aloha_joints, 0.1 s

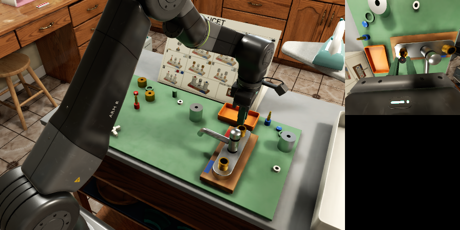R joints 10 51 68 0 61 75, 631 -172 117, 0 0 -100, -100 -8 0, 19. Torso joints 491. Base. Camera -39 -360 715, 63 41 -66, 55 -84 0
[0.183, 0.887, 1.194, 0.001, 1.060, 1.308, 0.18, 0.491, 0.000, 0.000, 0.000]

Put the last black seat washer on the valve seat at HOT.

[0.196, 0.896, 1.198, -0.004, 1.048, 1.298, 0.17, 0.491, 0.000, 0.000, 0.000]
